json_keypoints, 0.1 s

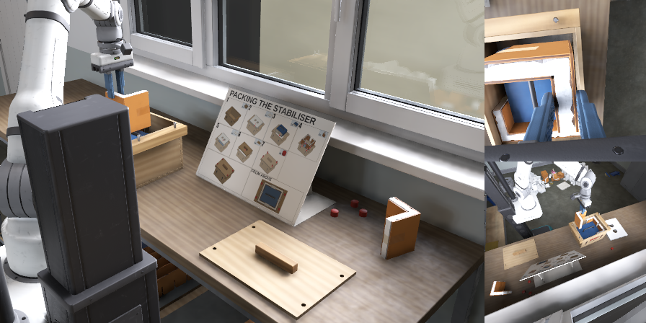R 456 -430 293, 0 0 -100, -4 100 0, 23. Base. Camera -802 320 758, 63 -64 -44, -71 -70 1
{"arm": {"points": [456.2, -429.5, 412.8, 456.8, -451.1, 292.8, 455.3, -408.3, 292.7]}, "base": [0.0, 0.0, 0.000]}

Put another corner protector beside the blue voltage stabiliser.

{"arm": {"points": [456.4, -429.6, 412.5, 456.7, -439.7, 292.5, 455.8, -419.7, 292.5]}, "base": [-0.2, 0.0, 0.000]}
